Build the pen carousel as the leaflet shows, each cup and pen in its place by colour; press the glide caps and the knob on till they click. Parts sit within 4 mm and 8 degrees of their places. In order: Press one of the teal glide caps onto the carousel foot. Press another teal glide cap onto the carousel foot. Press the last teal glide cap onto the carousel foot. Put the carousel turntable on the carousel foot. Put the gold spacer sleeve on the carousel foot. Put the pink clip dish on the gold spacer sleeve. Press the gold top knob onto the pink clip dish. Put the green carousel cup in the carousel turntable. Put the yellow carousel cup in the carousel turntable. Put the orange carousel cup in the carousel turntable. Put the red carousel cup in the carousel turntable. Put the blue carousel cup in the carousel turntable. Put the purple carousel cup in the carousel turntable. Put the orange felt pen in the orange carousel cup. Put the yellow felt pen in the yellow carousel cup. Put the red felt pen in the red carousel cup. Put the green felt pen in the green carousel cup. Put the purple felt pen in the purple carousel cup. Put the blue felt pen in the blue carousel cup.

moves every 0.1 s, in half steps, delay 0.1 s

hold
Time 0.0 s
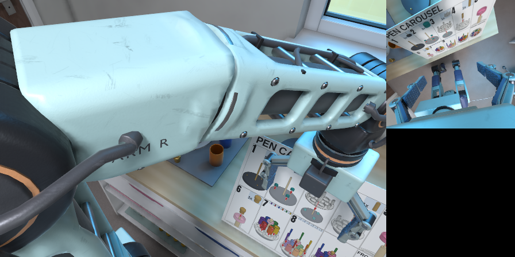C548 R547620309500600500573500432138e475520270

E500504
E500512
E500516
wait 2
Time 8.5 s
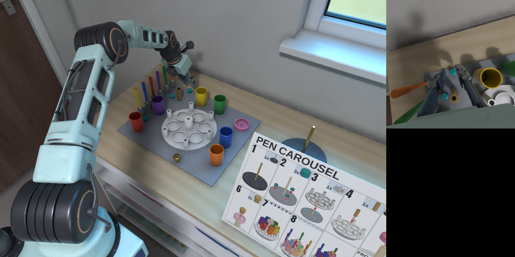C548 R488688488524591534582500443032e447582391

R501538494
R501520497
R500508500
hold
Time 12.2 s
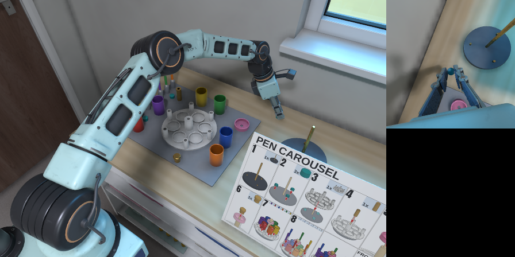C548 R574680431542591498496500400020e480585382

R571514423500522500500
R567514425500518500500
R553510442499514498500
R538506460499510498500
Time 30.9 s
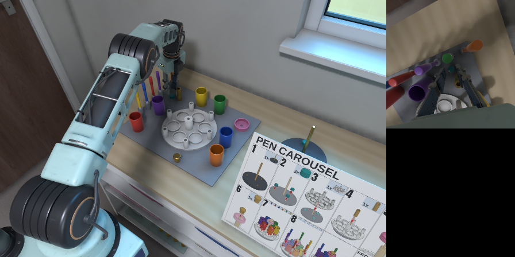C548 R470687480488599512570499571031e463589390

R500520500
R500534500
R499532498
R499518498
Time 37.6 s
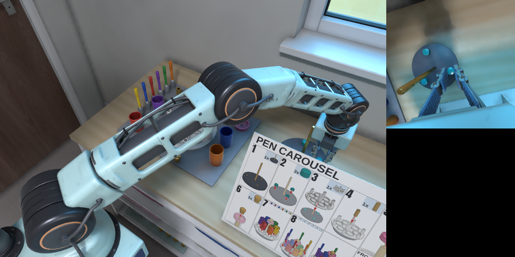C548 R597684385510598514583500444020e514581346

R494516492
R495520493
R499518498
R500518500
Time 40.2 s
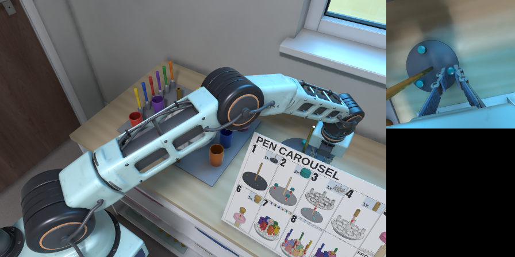C548 R596691384510598515583500444020e516584345

hold
R500500500500500500510
R500500500500500500507
hold
hold
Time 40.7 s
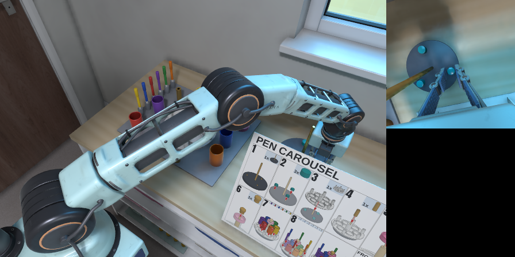C548 R596691384510598515583500443030e516584345

R500488500
R500460500
R500430500500498500500
R500406500500496500500
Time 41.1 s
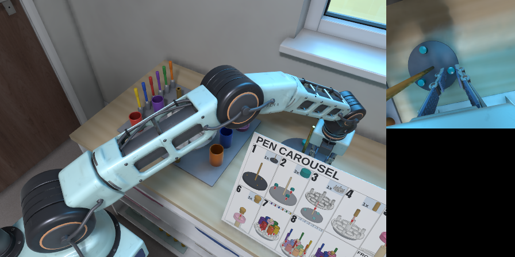C548 R596687384510598515583500444028e515581345

R500396500500496500500
R497392499502494499500
R492392503502494499500
R485394506500494500500
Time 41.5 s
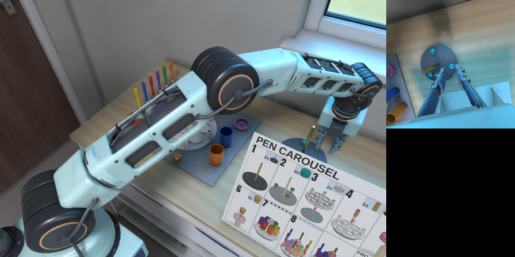C548 R596665384510598516584500446028e511570343

R471402515500494500500
R449416525502494499500
R428438532502492499500
R412470541501492502500
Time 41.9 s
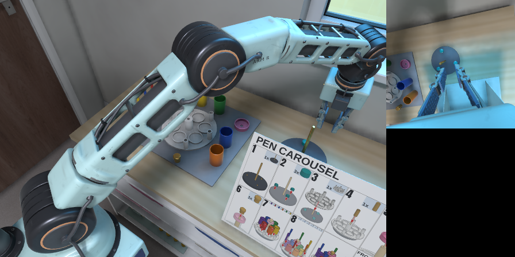C548 R590644387510598517587500450028e503557341

R406500543501492502503
R406520543500492500500
R406530543502492499508
R405538545503492501500
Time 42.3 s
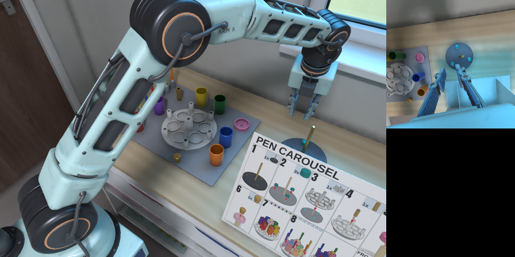C548 R570642396510598519590499456031e490545342

R406540543501492502504
R409540540501492502500
R407540541503492501504
R406540543502492499500e462490519
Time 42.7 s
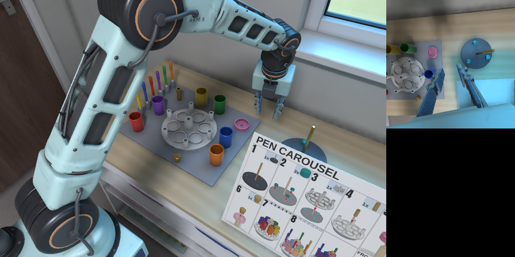C548 R549650405509597521592500461040e481540344

R408538543502492499500e463494523
R410540542501492502500
R407540541501492502500
R407540541503494501500
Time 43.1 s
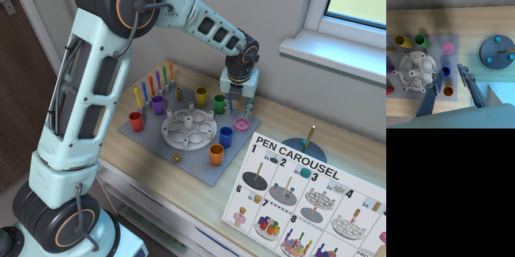C548 R529659415508597522594500467044e474539349

R407538541502494499500
R406540543502494499500
R408540543503494501500
R410538542501494502500
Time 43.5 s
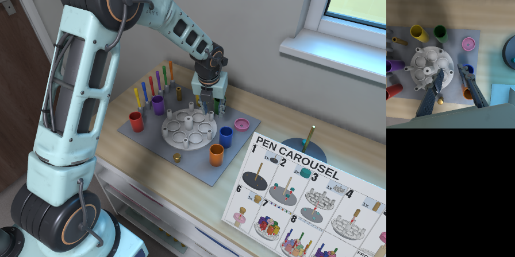C548 R509668424508597524596499471044e467539355

R415536539501494502500
R431528530
R456518518
R480508509
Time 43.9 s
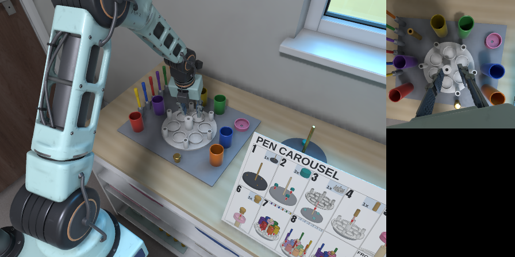C548 R491675431507597525597500474044e460542362

R497502502
R503500501500498500500
hold
R500500500
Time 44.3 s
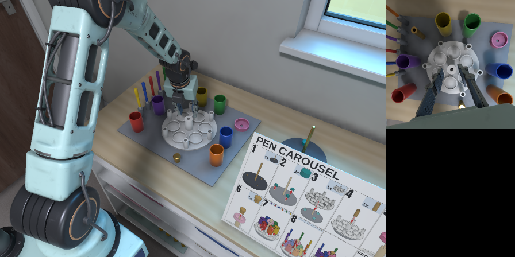C548 R489676433507597525597500475044e459543363

hold
R500502500
R500524500
R500552500
R500558500
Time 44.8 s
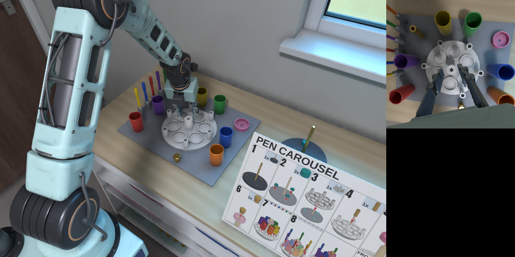C548 R489682433506597525597500475044e461546365

R502544499500500500480
R501524497
R500510500
hold
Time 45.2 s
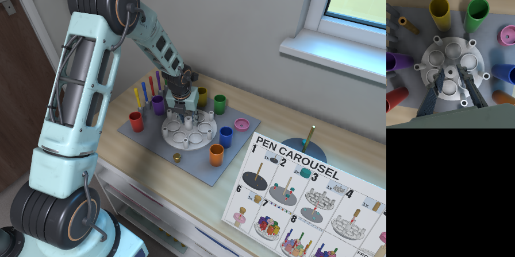C548 R489688433506597525597500475033e463549368

hold
hold
R500500500500500500494
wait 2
R500476500500504500500
R500448500500508500500
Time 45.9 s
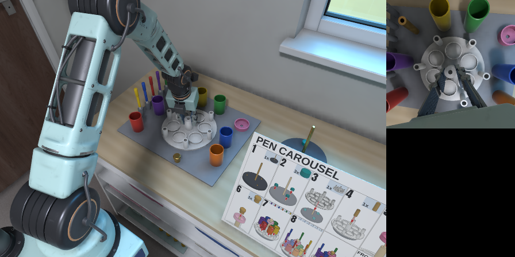C548 R489688432506597524597500475029e462548368

R506418501502514499500
R512402499502520499500
R523398499500526500500
R535400498500530500500
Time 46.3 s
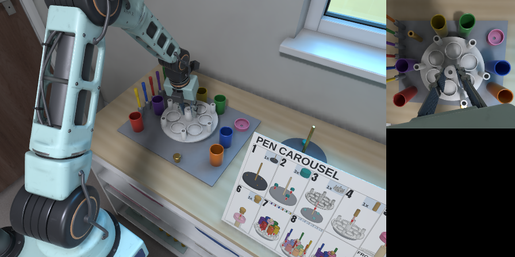C548 R490673432509597524594500466029e456541362

R552410498500532500500
R565420497502532499500
R579436495502534499500
R587450496502534499500
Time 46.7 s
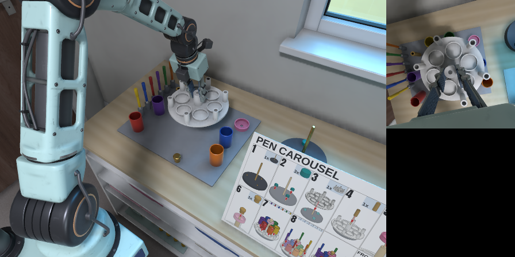C548 R500654432514597521583500445029e452536356

R596464495500534500500
R600474495500534500500e522524526
R600484495502532499500
R601488496501532497500
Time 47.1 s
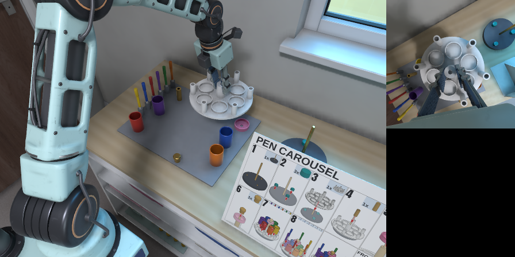C548 R521645431518597517566500425029e456539359

R602490493501528497500
R595490494501524497500
R578490493502518499500
R554494497502510499500
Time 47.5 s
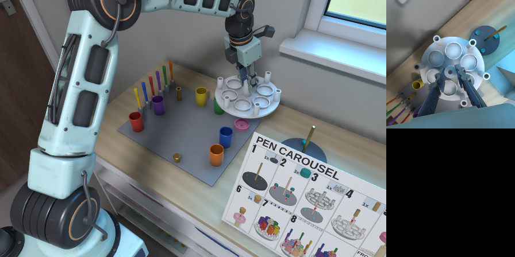C548 R542643430522597512549500413029e465547365

R528496498501504497500
R507496500
hold
hold
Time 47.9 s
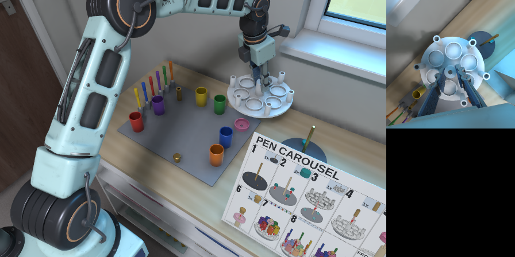C548 R550643429523597511544500410029e469551366

R519498482
R540498463
R558498446
R563498440
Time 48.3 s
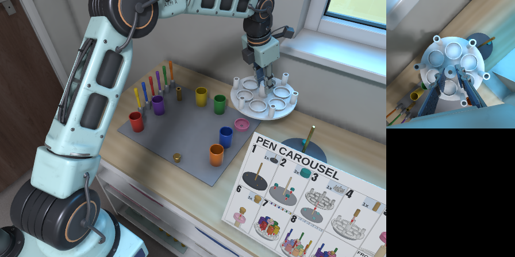C548 R554643426523597511544500410029e472550365

R565500439
R568500437
R566502441
R561502444
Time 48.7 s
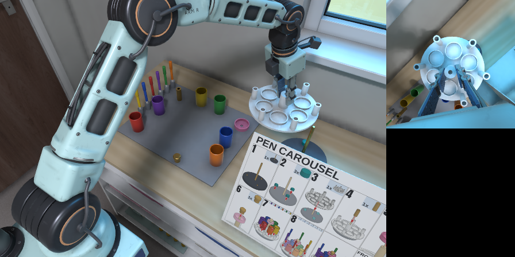C548 R568643412523597511544500410029e480551360

R556502447
R551502453
R542504462
R535504469
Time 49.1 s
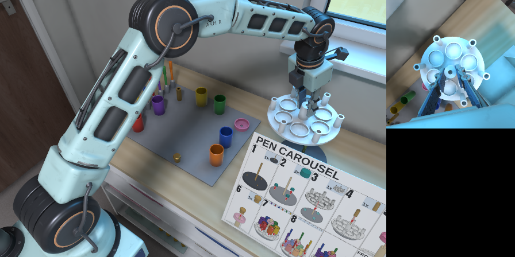C548 R581644401523597512544500410029e488553356

R523500480
R511500488
R505504494
R503508498
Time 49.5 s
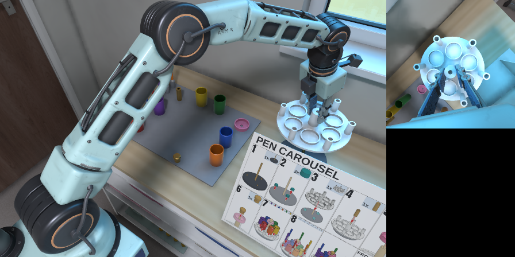C548 R586645396523597512544500410029e492555354

R500510500
R498510501
R497510499
R498514501
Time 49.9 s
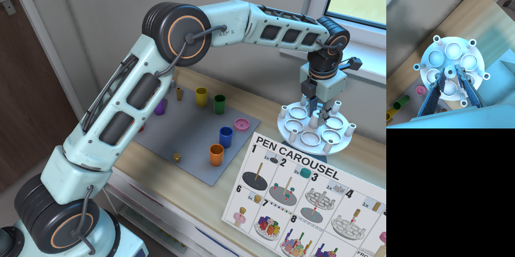C548 R587647396524596512544500410029e493556354

hold
hold
R500504500
R500496500
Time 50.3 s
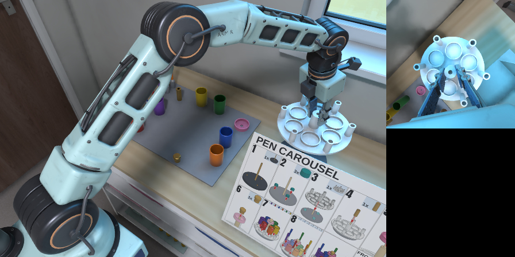C548 R586647396524596512544500410029e492556354

R499486498
R499476498
R500480500
hold
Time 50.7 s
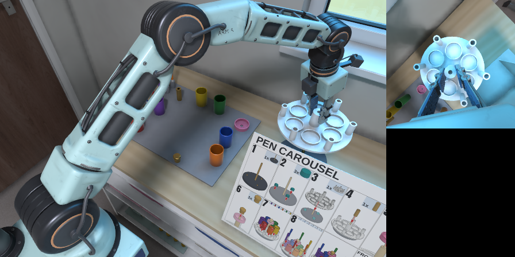C548 R586644396523597511544500410029e492555353

hold
hold
hold
hold
R488482511
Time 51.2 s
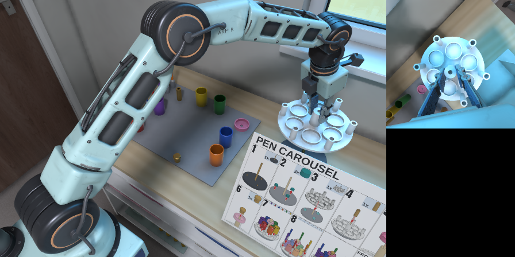C548 R586644396523597511544500410029e492555353

R473470524e475488512
R450476541
R436490556
R427500564
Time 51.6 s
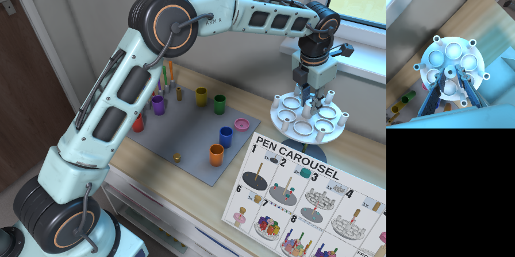C548 R579641402524596512544500410029e487553355

R426502565
R427506564501500502500
R428506561
R430504560
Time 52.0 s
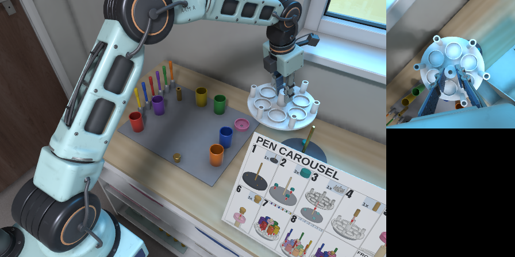C548 R563642416523597511544500410029e478550361

R431504559
R447502546
R464502532
R482500517
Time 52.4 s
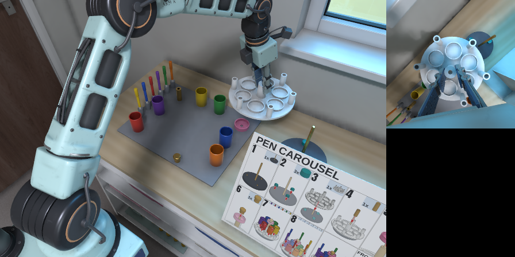C548 R550643428523597511544500410029e470550365

hold
hold
hold
R521496481
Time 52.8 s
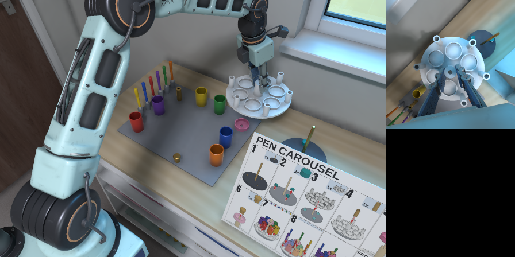C548 R549643429523597512544500410029e469550366

R542498462
R559498445
R564498442
R568498439
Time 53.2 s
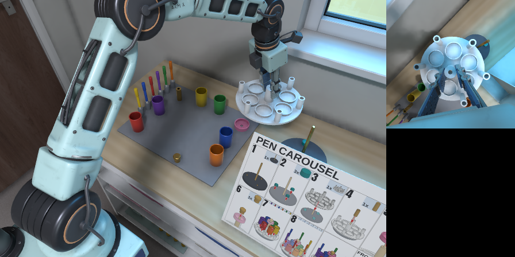C548 R558643420523597512544501410029e474550363

R569500438
R568502439499500498500
R563502443
R556502450e531514489
